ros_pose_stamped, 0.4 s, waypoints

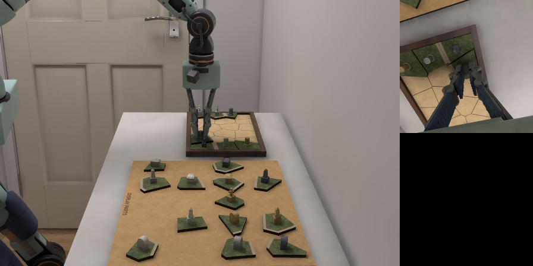R 567 52 48, 0 0 -100, -99 16 0, 12. Base. Camera 331 -1270 553, 16 92 -36, 99 -17 1
pose: {position: {x: 0.5674, y: 0.0525, z: 0.0476}, orientation: {x: 0.648, y: -0.762, z: -0.001, w: 0.002}}
gripper: {position: 0.0116}
base: {forward: 0.0000, left: 0.0000, turn_left: 0.000}

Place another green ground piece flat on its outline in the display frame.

pose: {position: {x: 0.5653, y: 0.0500, z: 0.0425}, orientation: {x: 0.648, y: -0.762, z: -0.001, w: 0.001}}
gripper: {position: 0.0080}
base: {forward: -0.0001, left: -0.0002, turn_left: 0.000}
